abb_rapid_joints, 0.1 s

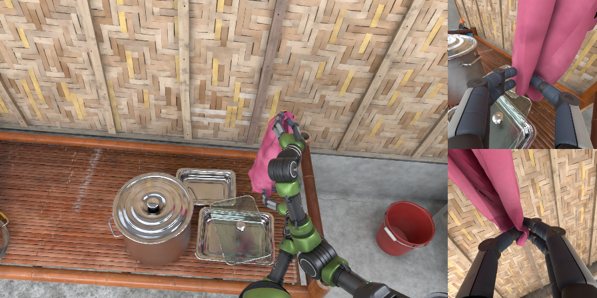R joints -41 56 86 -66 -83 -47, 747 141 755, 97 24 -3, -23 95 21, 0, tips 0 -4 145, 12 3 146, -12 5 148. L joints -25 9 101 -40 -40 138, 681 128 364, 73 63 -26, 65 -76 0, 21, tips 0 21 145, 12 -17 146, -12 -18 146. Torso joints 448. Camera -176 384 1783, 60 -3 -80, 4 -100 7
T_ROB_R: MoveAbsJ [-41.1,55.9,86.4,-65.9,-83.5,-47.2], vmax, fine, tool0;
T_ROB_R: g_MoveTo 0.0;
T_ROB_R: Set_thumb [0.0,-3.6,145.1];
T_ROB_R: Set_index [11.5,3.2,146.1];
T_ROB_R: Set_middle [-11.5,4.7,147.6];
T_ROB_L: MoveAbsJ [-24.9,8.7,100.9,-40.3,-39.5,138.3], vmax, fine, tool0;
T_ROB_L: g_MoveTo 21.3;
T_ROB_L: Set_thumb [0.0,20.6,145.1];
T_ROB_L: Set_index [11.5,-17.3,146.5];
T_ROB_L: Set_middle [-11.5,-18.4,146.4];
Set_torso [448.0];

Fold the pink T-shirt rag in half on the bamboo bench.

T_ROB_R: MoveAbsJ [-41.1,55.9,86.4,-66.0,-83.4,-47.3], vmax, fine, tool0;
T_ROB_R: g_MoveTo 0.3;
T_ROB_R: Set_thumb [0.0,25.8,125.8];
T_ROB_R: Set_index [11.5,-17.6,133.6];
T_ROB_R: Set_middle [-11.5,-21.1,132.9];
T_ROB_L: MoveAbsJ [-24.9,9.2,100.3,-40.4,-39.4,138.5], vmax, fine, tool0;
T_ROB_L: g_MoveTo 13.6;
T_ROB_L: Set_thumb [0.0,16.6,145.1];
T_ROB_L: Set_index [11.5,-12.3,146.5];
T_ROB_L: Set_middle [-11.5,-14.3,146.4];
